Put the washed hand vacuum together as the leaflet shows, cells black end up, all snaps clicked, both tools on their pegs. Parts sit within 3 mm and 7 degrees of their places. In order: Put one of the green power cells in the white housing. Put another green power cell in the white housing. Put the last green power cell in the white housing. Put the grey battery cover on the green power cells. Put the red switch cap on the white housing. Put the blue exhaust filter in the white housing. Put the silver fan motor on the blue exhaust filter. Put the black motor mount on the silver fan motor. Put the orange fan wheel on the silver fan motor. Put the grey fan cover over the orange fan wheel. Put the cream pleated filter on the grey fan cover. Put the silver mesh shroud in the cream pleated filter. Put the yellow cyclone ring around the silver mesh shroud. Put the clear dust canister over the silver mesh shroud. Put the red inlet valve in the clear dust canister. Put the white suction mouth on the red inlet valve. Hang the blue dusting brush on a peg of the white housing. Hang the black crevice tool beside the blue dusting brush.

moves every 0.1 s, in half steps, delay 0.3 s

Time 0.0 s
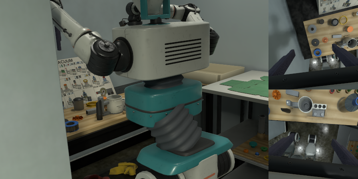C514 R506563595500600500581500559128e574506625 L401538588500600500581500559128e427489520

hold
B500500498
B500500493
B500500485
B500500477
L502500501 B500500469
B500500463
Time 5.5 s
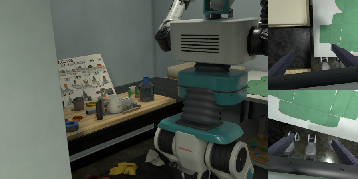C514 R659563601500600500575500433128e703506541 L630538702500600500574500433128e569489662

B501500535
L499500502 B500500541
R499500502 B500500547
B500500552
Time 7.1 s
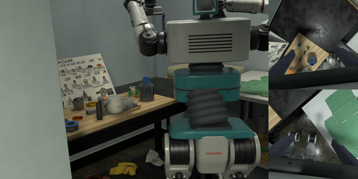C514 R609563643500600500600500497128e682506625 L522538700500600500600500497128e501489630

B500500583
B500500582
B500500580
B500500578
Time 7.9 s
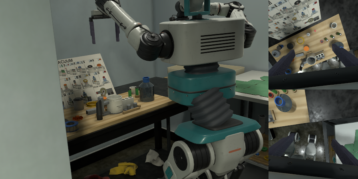C514 R563563647500600500589500546128e635506666 L459538655500600500589500546128e474489584

B500500561
B500500557
L502500501 B500500552
B500500546
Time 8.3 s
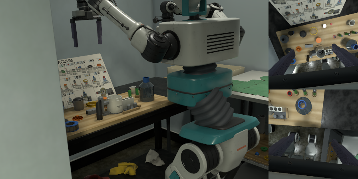C514 R545563642500600500578500563128e612506675 L441538628500600500578500563128e471489562

B500500540
B500500535
B500500529
B500500523
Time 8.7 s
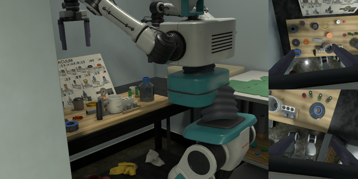C514 R533563636500600500568500574128e594506679 L432538608500600500568500574128e471489546

R502500501 L502500501 B500500516
L502500504 B500500510
hold
hold
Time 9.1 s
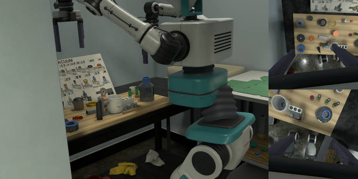C514 R527563632500600500562500578128e585506680 L428538597500600500562500578128e472489538

hold
B505500501
B518500502
B533500503
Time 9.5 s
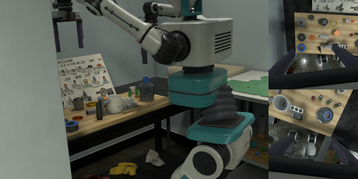C514 R527563632500600500562500579128e584506680 L428538597500600500562500579128e472489538

B542500503
B540500503
B528500502
hold
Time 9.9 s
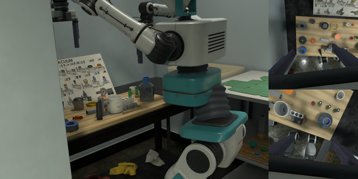C514 R516564639500600500561500579128e574506687 L418538603500600500561500579128e463489545

hold
R503498500500500500460 B500500500
R493502509500506500460
R481512521500512500460
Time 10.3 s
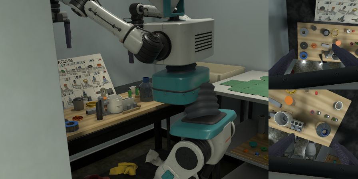C514 R510563643500600500561500579128e567506692 L412538607500600500561500579128e457489549

R472534529500518500500
R467558535502522501460
R462574542502524501460
R464578543500524500460
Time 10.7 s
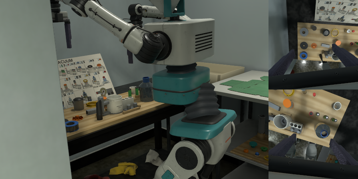C514 R507567648500600499567500574094e566508692 L412538607500600500561500579128e457489549

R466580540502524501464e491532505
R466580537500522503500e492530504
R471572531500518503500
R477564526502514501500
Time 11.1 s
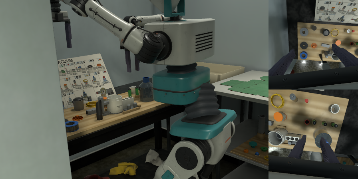C514 R500582656501600500578500562038e564515694 L412538607500600500561500579128e457489549

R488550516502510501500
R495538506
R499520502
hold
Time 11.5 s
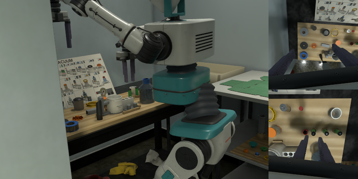C514 R494598662500600500586500551033e561523694 L412538607500600500561500579128e457489549

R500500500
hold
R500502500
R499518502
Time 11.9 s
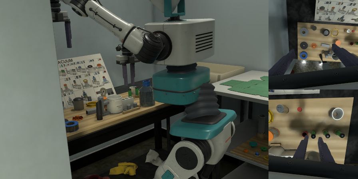C514 R494601662500600500586500551033e561524694 L412538607500600500561500579128e457489549

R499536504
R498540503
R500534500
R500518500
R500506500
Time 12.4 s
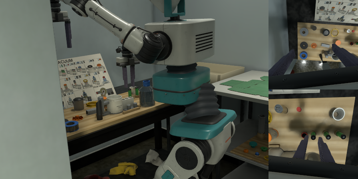C514 R494606663500600500586500551033e561527694 L412538607500600500561500579128e457489549

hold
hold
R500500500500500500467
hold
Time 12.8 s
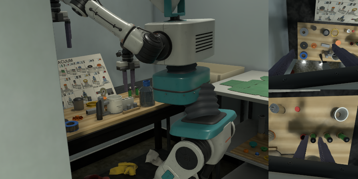C514 R493609663500600500586500551033e561528694 L412538607500600500561500579128e457489549

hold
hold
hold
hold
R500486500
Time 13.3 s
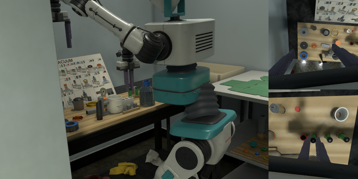C514 R493609663500600500586500551017e561528694 L412538607500600500561500579128e457489549

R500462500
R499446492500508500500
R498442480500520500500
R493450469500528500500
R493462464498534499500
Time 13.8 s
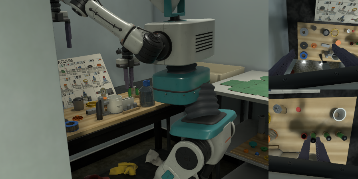C514 R493602662499600500587500549017e561525694 L412538607500600500561500579128e457489549

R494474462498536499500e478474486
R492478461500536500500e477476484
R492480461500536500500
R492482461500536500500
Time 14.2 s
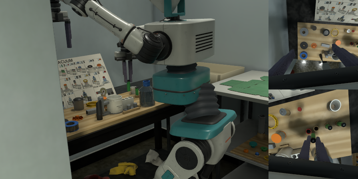C514 R492594655500600500596500526017e557520692 L412538607500600500561500579128e457489549

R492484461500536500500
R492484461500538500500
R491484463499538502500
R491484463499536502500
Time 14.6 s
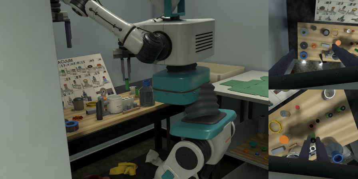C514 R490590646500600501600500499017e552517688 L412538607500600500561500579128e457489549

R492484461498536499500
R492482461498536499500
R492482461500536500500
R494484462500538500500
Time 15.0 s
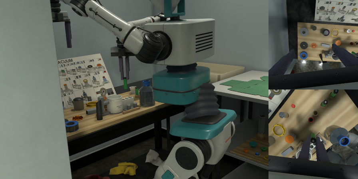C514 R489586638500600500596500471017e547514685 L412538607500600500561500579128e457489549

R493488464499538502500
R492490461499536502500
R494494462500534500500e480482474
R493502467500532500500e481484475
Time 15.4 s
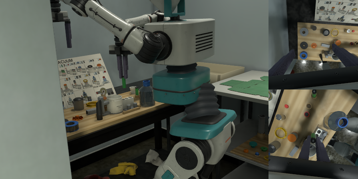C514 R487583630500600500583500445017e542510680 L412538607500600500561500579128e457489549

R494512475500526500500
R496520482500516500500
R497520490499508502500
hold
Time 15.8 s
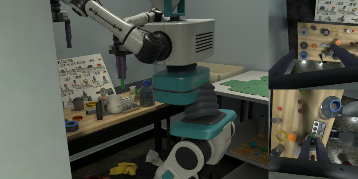C514 R485583622500600500568500427017e538508675 L412538607500600500561500579128e457489549

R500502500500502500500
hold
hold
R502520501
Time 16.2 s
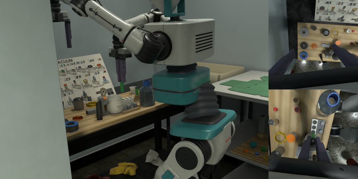C514 R485586621500600500565500424017e537509675 L412538607500600500561500579128e457489549

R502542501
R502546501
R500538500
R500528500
